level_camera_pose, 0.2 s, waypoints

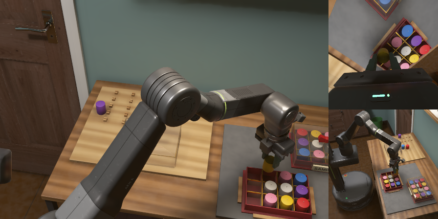R 336 953 798, 8 99 7, 58 1 -82, 35. Base. Camera 1066, 0 68 73, 100 -1 0
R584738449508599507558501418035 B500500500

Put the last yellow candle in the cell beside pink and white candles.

R586740446508600506558500418025
